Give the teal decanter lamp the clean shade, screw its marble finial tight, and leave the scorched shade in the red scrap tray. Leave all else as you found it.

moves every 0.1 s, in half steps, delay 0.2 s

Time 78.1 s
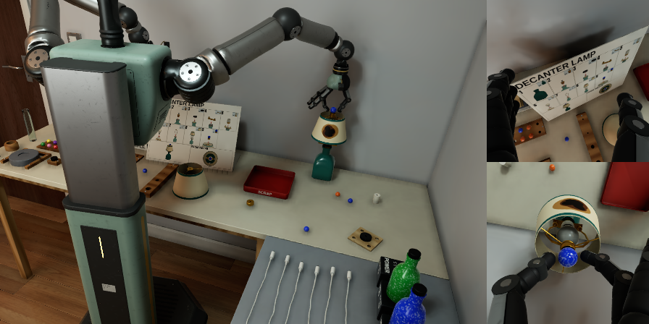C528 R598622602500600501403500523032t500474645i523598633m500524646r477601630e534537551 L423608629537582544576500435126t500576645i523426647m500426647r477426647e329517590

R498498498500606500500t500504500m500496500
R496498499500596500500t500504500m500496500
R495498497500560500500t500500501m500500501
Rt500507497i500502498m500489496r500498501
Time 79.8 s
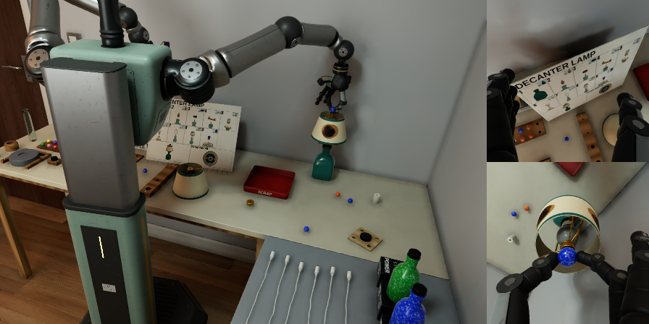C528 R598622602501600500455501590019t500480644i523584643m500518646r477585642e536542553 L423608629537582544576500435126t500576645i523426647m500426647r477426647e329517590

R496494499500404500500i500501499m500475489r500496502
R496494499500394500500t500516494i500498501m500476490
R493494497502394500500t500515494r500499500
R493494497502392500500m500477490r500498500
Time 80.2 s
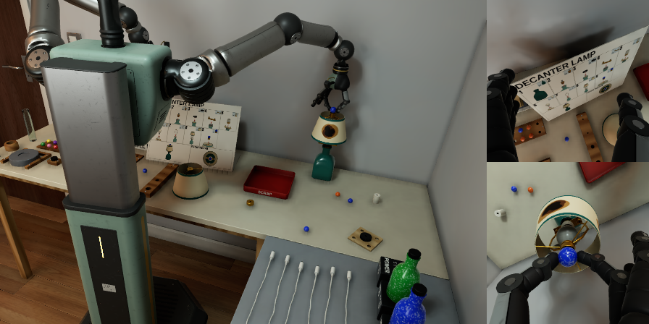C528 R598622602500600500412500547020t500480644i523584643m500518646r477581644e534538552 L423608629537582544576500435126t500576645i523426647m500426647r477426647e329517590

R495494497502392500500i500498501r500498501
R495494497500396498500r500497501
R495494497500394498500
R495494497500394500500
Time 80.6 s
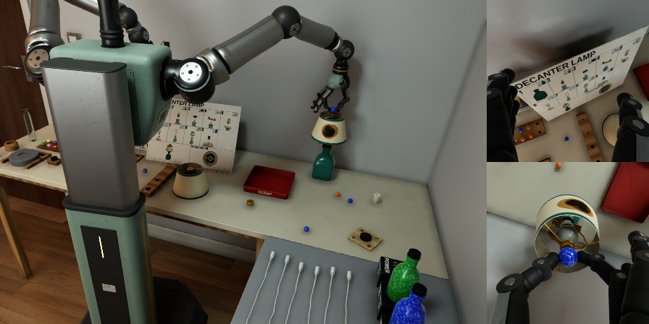C528 R598622602500600500405500468020t500480644i523581644m500518646r477579644e532533551 L423608629537582544576500435126t500576645i523426647m500426647r477426647e329517590

R495494497502394500500
R497494496502394500500
R497496496502394500500
R497496496500394500500
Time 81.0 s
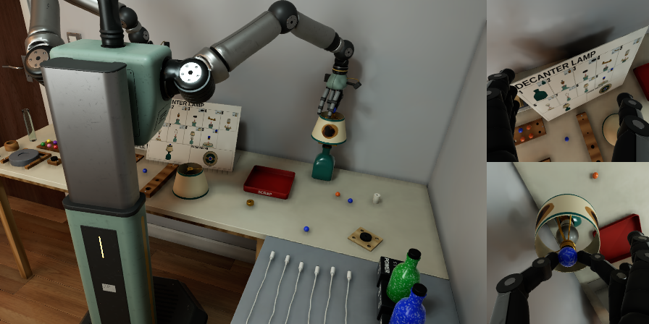C528 R598622602500600500466500406020t500480644i523581644m500518646r477578645e530530552 L423608629537582544576500435126t500576645i523426647m500426647r477426647e329517590

R495494497500394500500
R497494496502392500500
R497496496502394500500
R497496496500394500500
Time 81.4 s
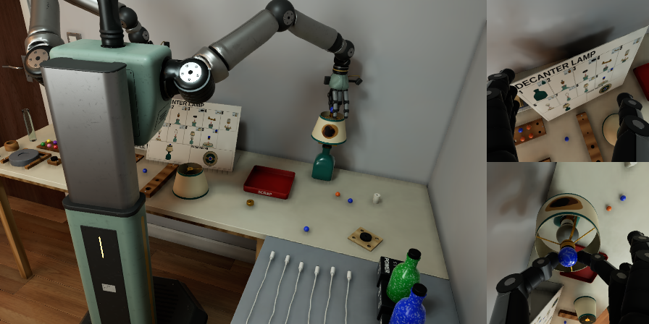C528 R598622601499600500544500410020t500480644i523581644m500518646r477578645e528530554 L423608629537582544576500435126t500576645i523426647m500426647r477426647e329517590

R498494498500418500500t500507498m500488496
R498496498502462500500t500499500m500499500
R497496496502516500500m500501500
R497496496500566500500
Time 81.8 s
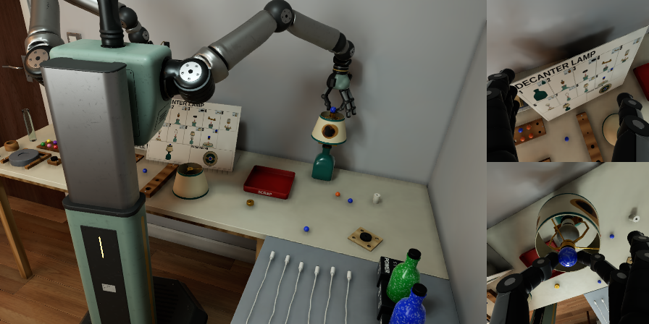C528 R598622601500600500579500439022t500479645i523581644m500519646r477578645e527531556 L423608629537582544576500435126t500576645i523426647m500426647r477426647e329517590

R498496498500598500500t500500499m500501500
R498496498500608500500t500499500
R498498498500606500500t500497500m500503500
R498498498500606500500t500496500
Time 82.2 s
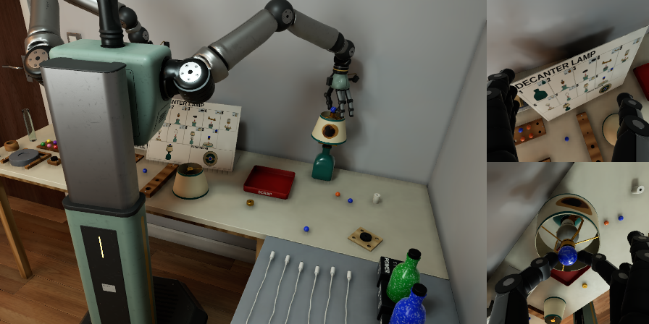C528 R598622601499600500520500402024t500478644i523581644m500520646r477578645e528530553 L423608629537582544576500435126t500576645i523426647m500426647r477426647e329517590

R498496498500606500500
R498496498500604500500t500498500i500507496m500502500r500508496
R496496499500606500500i500513492r500514492
R496498499500606500500i500517489r500514492e514520502
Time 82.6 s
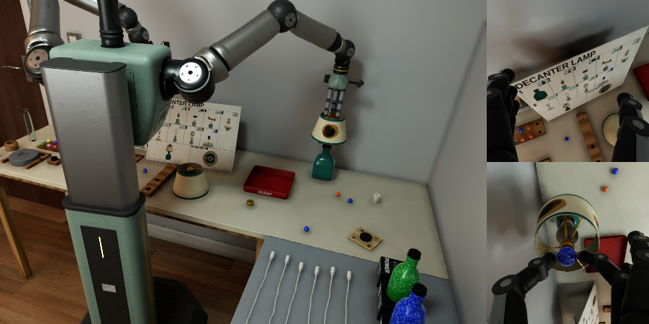C528 R598622602500600501452501412030t500475644i523582644m500523646r477579644e530531551 L423608629537582544576500435126t500576645i523426647m500426647r477426647e329517590

R498498498498606500500m500501500r500513491
R497498496498604500500i500510492r500510493
R497496496500604500500r500508494
R498496498500604500500i500504496
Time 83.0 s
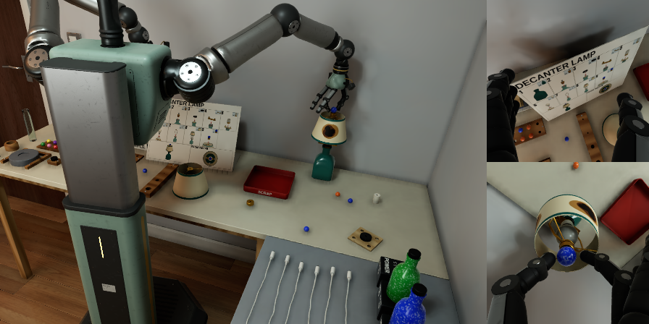C528 R598622602500600501401500483032t500475644i523599632m500524647r477596634e533534551 L423608629537582544576500435126t500576645i523426647m500426647r477426647e329516590

R498498498500608500500t500502500m500497500r500505496
R496498499498608500500t500504500m500495500
R497498496498604500500i500501499
R498498498500604500500t500504500m500495500
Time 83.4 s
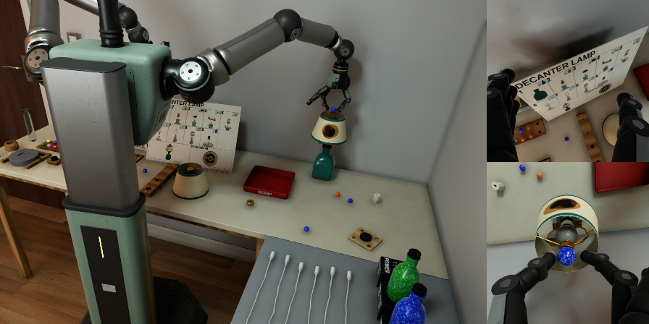C528 R598622602500600500414500551029t500476644i523602630m500522647r477601630e535538552 L423608629537582544576500435126t500576645i523426647m500426647r477426647e329516590

R495496497500582500500t500499500m500499500
R495496497500540500500t500504499i500499501m500493498r500499501
Rt500510497i500496503m500484494r500495504
R497498496t500515495i500494505m500477490r500494505
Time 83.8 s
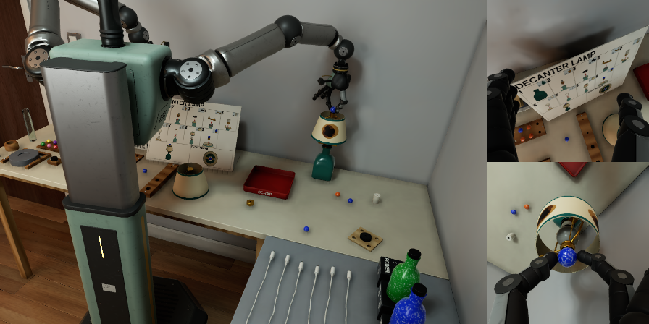C528 R598621602500600500455500589024t500477644i523602629m500519647r477602629e536542553 L423608629537582544576500435126t500576645i523426647m500426647r477426647e329516590

Ri500494505r500494505
Rt500515494i500494505m500477490r500494505
Ri500494505r500493505
R497498496i500493504r500493505
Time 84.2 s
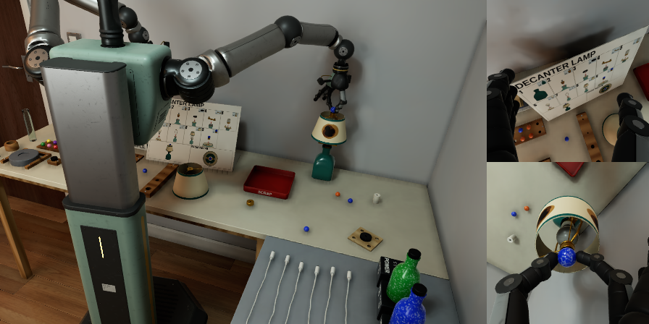C528 R598622602500600500455500589020t500479644i523596634m500517646r477596635e536542553 L423608629537582544576500435126t500576645i523426647m500426647r477426647e329516590

R497500496t500515495i500493504r500493504
Ri500493504r500493504
Ri500493504r500493504
Rr500493504
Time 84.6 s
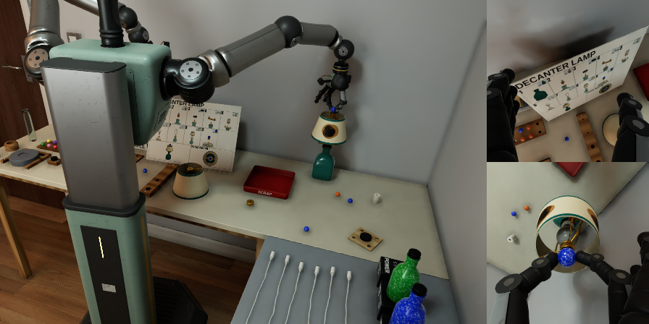C528 R598622602500600500455500589020t500480644i523588639m500517646r477587640e536542553 L423608629537582544576500435126t500576645i523426647m500426647r477426647e329516590

R497500496500494500500i500494503r500493504
R497500496500456500500i500494503r500494503
R497500496500414500500e496490499
R495500497500396500500
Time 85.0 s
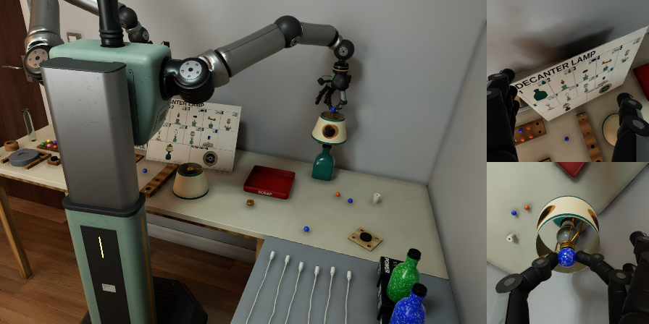C528 R598622602500600500443500582020t500480644i523581643m500517646r477580644e535541553 L423608629537582544576500435126t500576645i523426647m500426647r477426647e329516590

R495500497502392500500
R497500496502392500500
R497500496500392498500
R498500498500394498500
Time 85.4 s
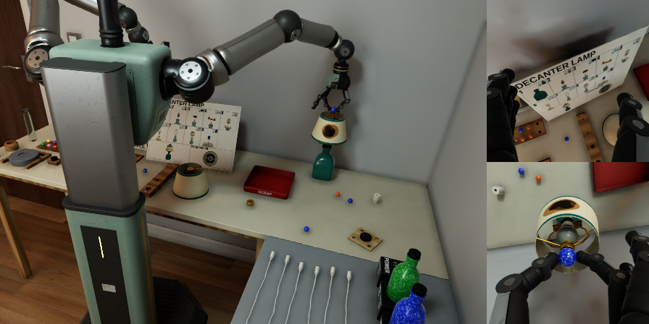C528 R598622601500600501402500518020t500480644i523578645m500517646r477578645e534536551 L423608629537582544576500435126t500576645i523426647m500426647r477426647e329516590

R496500499500392500500
R497500496500392500500
R497500496500390500500
R498500498500392500500
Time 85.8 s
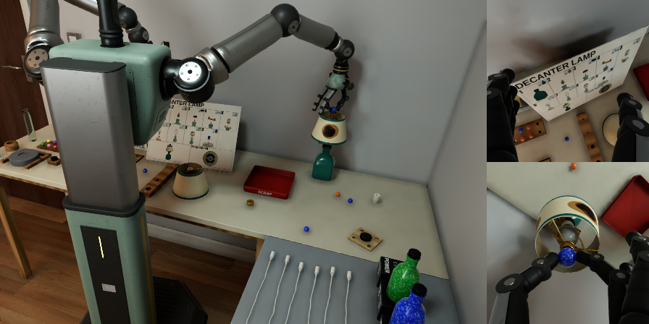C528 R598622601500600500425500434020t500480644i523578645m500517646r477578645e532532551 L423608629537582544576500435126t500576645i523426647m500426647r477426647e329516590

R497500496500390500500
R495500497500390500500
R496500499500392502500
R498500498500390502500
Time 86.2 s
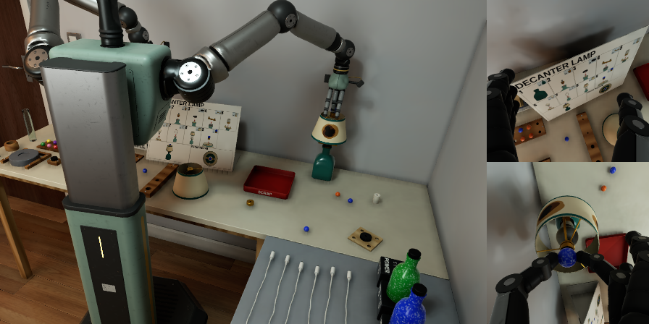C528 R598622601500600500485500401020t500480644i523578645m500517646r477578645e529530552 L423608629537582544576500435126t500576645i523426647m500426647r477426647e329516590

R498500498500390500500
R495500497502394500500
R495500497500398500500t500511496m500483494
R497500496500436500500t500504499m500494498
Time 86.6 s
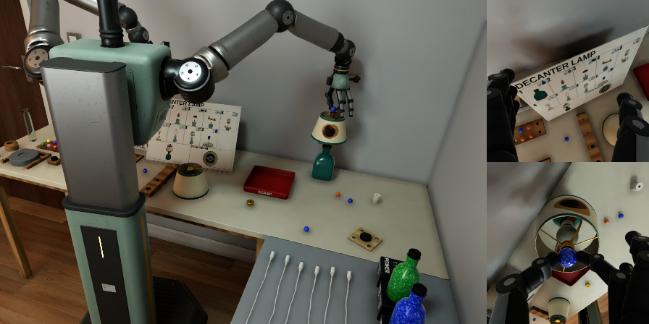C528 R598622602499600500561500421020t500480644i523578645m500517646r477578645e528530555 L423608629537582544576500435126t500576645i523426647m500426647r477426647e329516590

R498500498500484500500t500499500m500501500
R498500498500542500500
R497500496500584500500t500499500
R495500497500602500500t500499500m500500499
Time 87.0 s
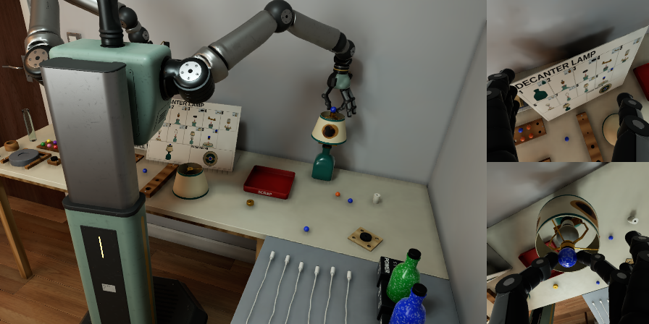C528 R599622602500600500571500430023t500478644i523578645m500519646r477578645e528531555 L423608629537582544576500435126t500576645i523426647m500426647r477426647e329516590

R496498499500606500500t500497500m500502500
R496496499502608500500t500496500m500503500
R496494499500606500500m500503500
R496496499500604500500t500499500i500504498m500503500r500504498
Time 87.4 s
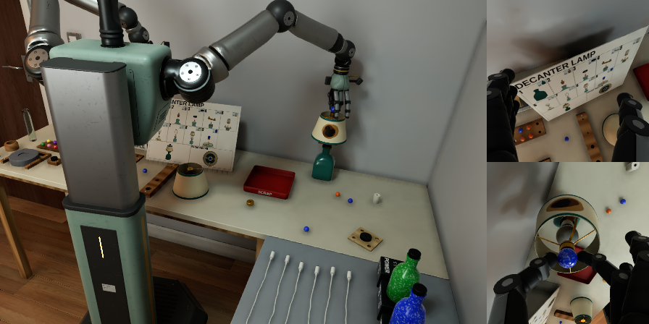C528 R598622602499600501499501400027t500476644i523578645m500521646r477578645e529530552 L423608629537582544576500435126t500576645i523426647m500426647r477426647e329516590

R498496498500606500500i500514492r500513493
R498496498500606500500i500517490r500516491
R498498498498606500500t500500501i500516490r500516490e513524504
R498498498498608500500i500512491m500501500r500513491
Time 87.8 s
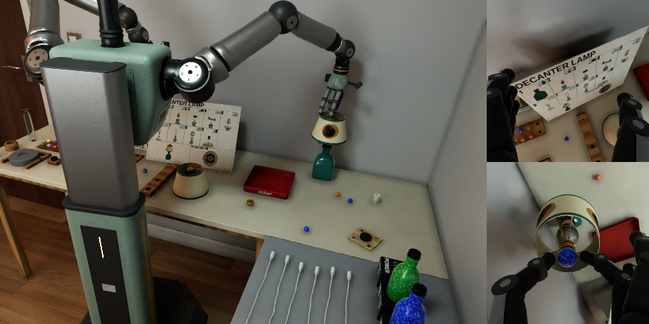C528 R598622602500600501428501430031t500474645i523589639m500523646r477588640e531532551 L423608629537582544576500435126t500576645i523426647m500426647r477426647e329516590

R497498496500608500500t500499500i500508494r500509493
R495496497500606500500i500505496r500506495
R495496497498606500500t500502500i500503497m500499501
R496498499498606500500t500505500m500496500
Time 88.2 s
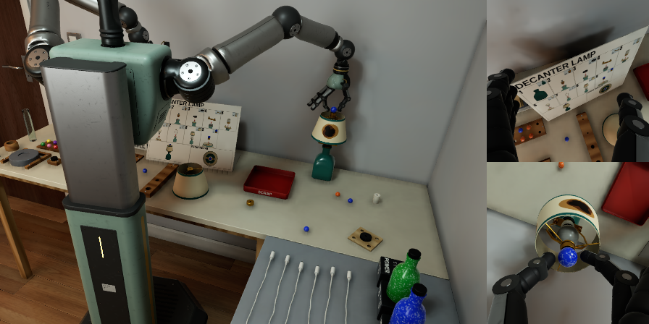C528 R598622602500600501400500504032t500474645i523601630m500524646r477601631e534535550 L423608629537582544576500435126t500576645i523426647m500426647r477426647e329516590

R498498498500606500500i500501499r500501499
R498498498500606500500t500505500m500495500
R497498496500600500500t500505500m500495500
R495498497500560500500t500501500m500499500
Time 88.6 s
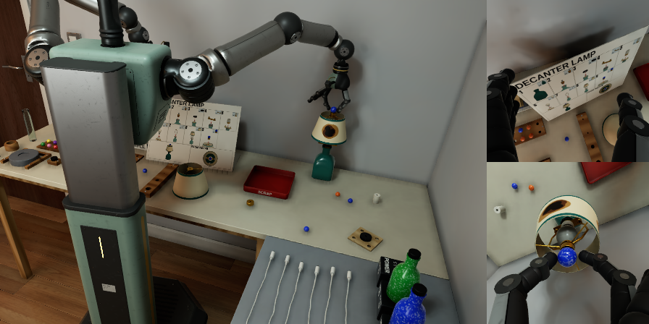C528 R598622602500600500434500575025t500478645i523602629m500521646r477602630e536541552 L423608629537582544576500435126t500576645i523426647m500426647r477426647e329516590

R495498497500522500500t500506498i500498502m500491497r500499500
Rt500511496i500496504m500482493r500497503
Rt500516494i500494505m500477490r500494505
R495496497500492500500t500515494i500494505r500494505
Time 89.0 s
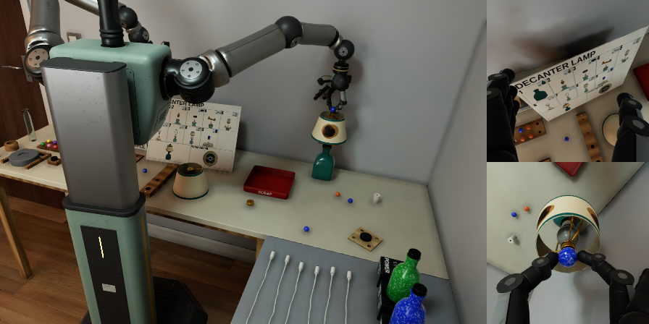C528 R598622602501600500457500590021t500480645i523601630m500519646r477599633e536542553 L423608629537582544576500435126t500576645i523426647m500426647r477426647e329516590

R495496497500456500500t500516494i500494505m500477490r500493505e497502507
R496496499500414500500i500494505r500494504
R496496499500396500500i500493505r500496503
R495496497502392498500i500493505r500495503
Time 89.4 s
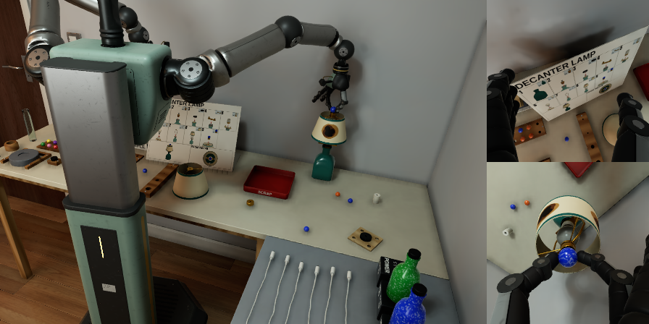C528 R598622602500600500430500571020t500480645i523595636m500518646r477591638e536541553 L423608629537582544576500435126t500576645i523426647m500426647r477426647e329516590

R495496497502394500500
R497496496500392500500i500495503r500497502
R498496498500394498500i500497502r500497502
R496496499502394500500
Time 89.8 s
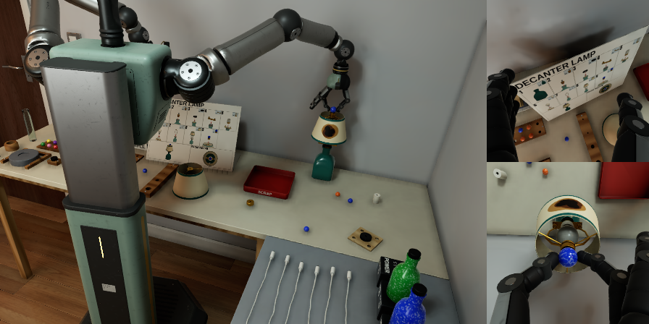C528 R598622602500600500400500498020t500481645i523588641m500518646r477587641e534536551 L423608629537582544576500435126t500576645i523426647m500426647r477426647e329516590

R495496497502396500500i500498501r500499500
R497496496500394500500i500499500
R497496496500394500500
R495496497502392500500i500499501r500497501
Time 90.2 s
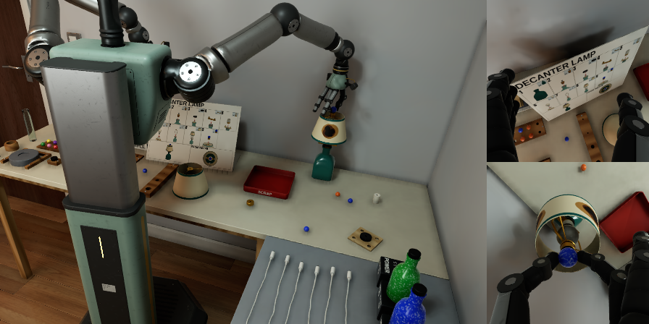C528 R598622602500600500432500427020t500480645i523585642m500518646r477585642e531532551 L423608629537582544576500435126t500576645i523426647m500426647r477426647e329516590

R495496497502394500500i500497502r500495502
R497496496500396500500
R498496498500392500500i500502499r500495502
R498498498502394500500i500502499
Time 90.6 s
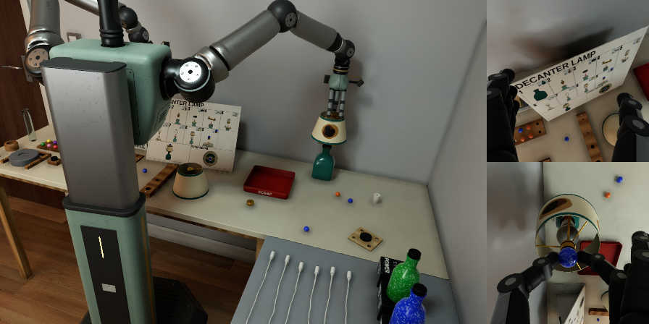C528 R598622602499600500505500400020t500480645i523583644m500518646r477581643e529530553 L423608629537582544576500435126t500576645i523426647m500426647r477426647e329516590

R497498496502394500500
R497496496502400500500t500512496i500501499m500482493
R497496496500438500500t500504499i500499500m500494498r500501500
R497498496500486500500t500499500m500501500
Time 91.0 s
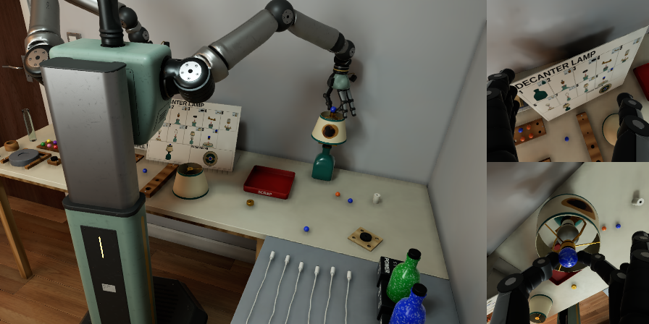C528 R598622602499600500574501433020t500480645i523585642m500518646r477578645e528530555 L423608629537582544576500435126t500576645i523426647m500426647r477426647e329516590

R496498499500544500500
R498498498500586500500t500499500
R498496498500604500500t500499500i500500501m500501500
R498496498500608500500t500497500m500502500
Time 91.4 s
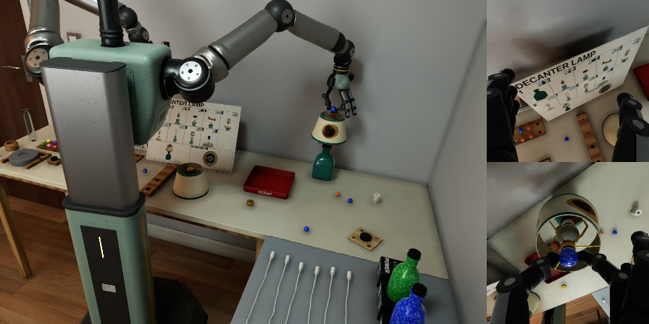C528 R598622602499600500557500418024t500479645i523584642m500521646r477580644e528530554 L423608629537582544576500435126t500576645i523426647m500426647r477426647e329516590

R498496498500606498500t500496500m500504500
R497498496500606498500i500500501m500503500
R495496497500604500500i500508494r500511494
R496496499500606500500i500511492r500514492
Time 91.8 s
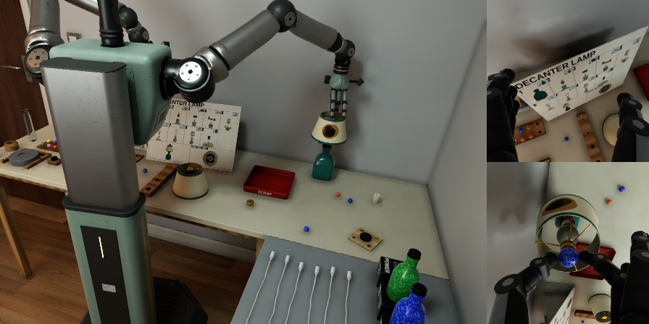C528 R598622602500600500480500402030t500476645i523585643m500523646r477580644e530530552 L423608629537582544576500435126t500576645i523426647m500426647r477426647e329516590

R498496498500604500500t500499500i500509493r500516490
R498498498500604500500i500515488r500513491
R498496498500608500500r500510492
R498498498498604500500e512530508
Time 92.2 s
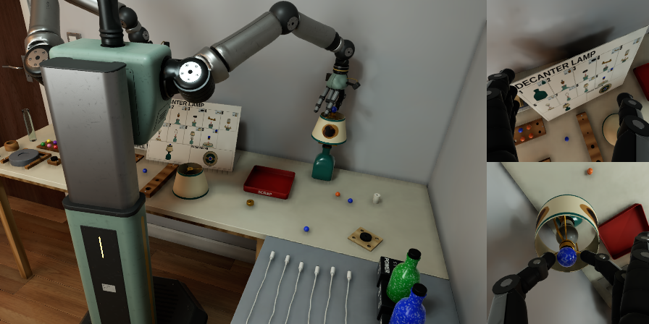C528 R598622602500600501416501446032t500474645i523591639m500524646r477596635e532532550 L423608629537582544576500435126t500576645i523426647m500426647r477426647e329516590

R498496498500604500500i500507494r500504497
R497498496500606500500t500502500m500499500
R497496496500604500500t500505500m500495500
R497498496498604500500
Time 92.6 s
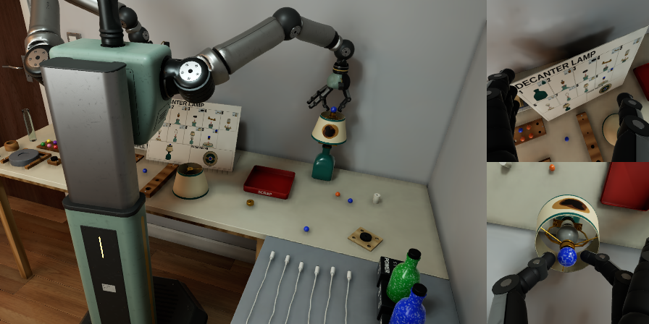C528 R598621602501600501403500523032t500474645i523599632m500524646r477602629e535537551 L423608629537582544576500435126t500576645i523426647m500426647r477426647e329516590

R496498499498606500500t500505500m500495500
R496498499500600500500t500502500m500498500
R497498496500562500500t500506498i500501499m500491497r500498502
Rt500512495i500498501m500483493r500495504
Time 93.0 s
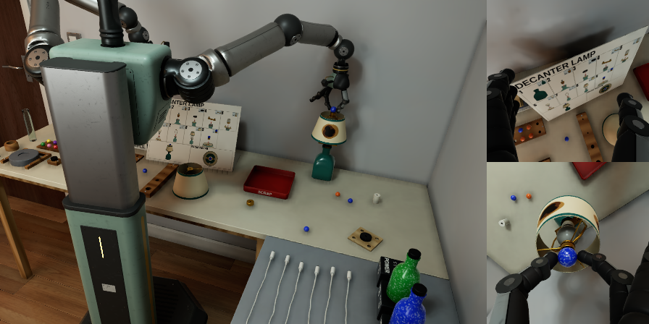C528 R598621602501600500447501585024t500478645i523600631m500520647r477603629e536542553 L423608629537582544576500435126t500576645i523426647m500426647r477426647e329516590

R495498497500502500500t500516494i500495504m500476490r500494505
Ri500494505r500494505
R495496497502492500500i500495504r500494505
R496496499500454500500t500515494i500496502r500494505
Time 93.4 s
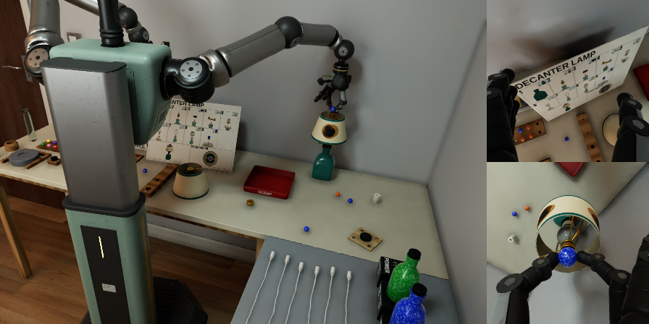C528 R598622602501600499455501590020t500480644i523594637m500518646r477597634e536543554 L423608629537582544576500435126t500576645i523426647m500426647r477426647e329516590

R496496499500416500500i500497502r500493505
R496496499500398500500
R495496497502392500500i500495503
R495496497502392500500i500496502r500497502
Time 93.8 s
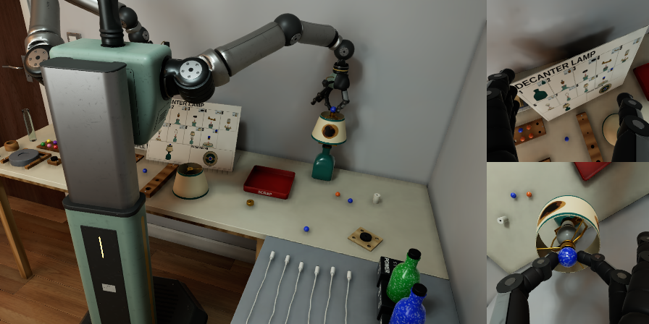C528 R598622602500600500417500555020t500480644i523590639m500518646r477590639e535539552 L423608629537582544576500435126t500576645i523426647m500426647r477426647e329516590

R495496497502394500500
R496496499500394498500i500497502r500497502
R496496499500394498500i500496502r500499500
R495496497500394500500
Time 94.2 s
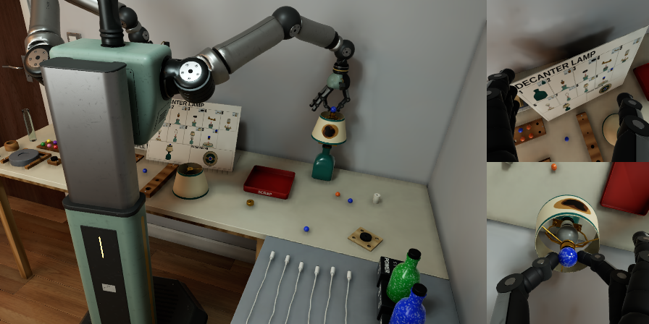C528 R598622602500600500402500478020t500480644i523585642m500518646r477587641e533534551 L423608629537582544576500435126t500576645i523426647m500426647r477426647e329516590

R495496497502392500500
R497496496502394500500i500498501r500497502
R497496496500396500500i500497501r500495503
R497498496500396500500
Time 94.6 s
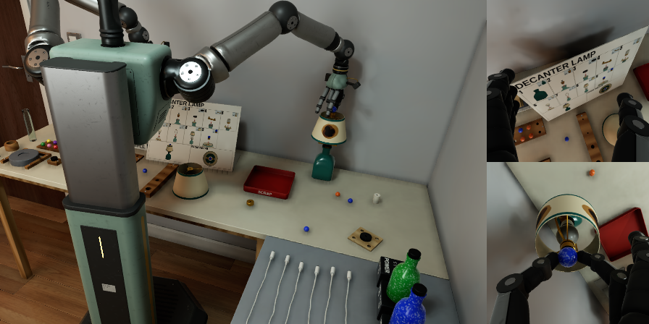C528 R598622602500600500457500410020t500480644i523581644m500518646r477586642e530530551 L423608629537582544576500435126t500576645i523426647m500426647r477426647e329516590

R497498496502396500500r500498501
R497496496502394500500
R497496496500394500500
R498498498500394500500
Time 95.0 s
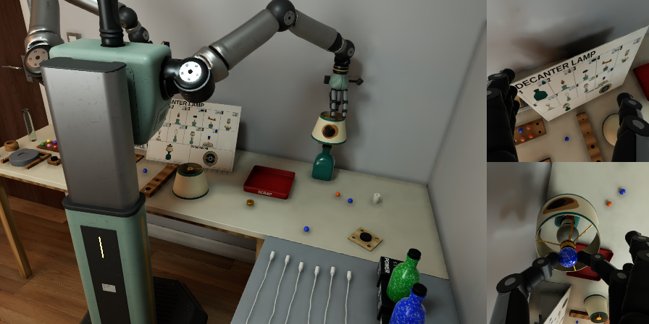C528 R598622601499600500535500406020t500480644i523578645m500518646r477582644e528529553 L423608629537582544576500435126t500576645i523426647m500426647r477426647e329516590

R498498498500402500500t500511496i500499500m500483493r500499500
R497496496502440500500t500504499i500499500m500494498
R497498496502488500500t500499500i500501500m500501500r500501500
R497498496500544500500i500501500r500501500
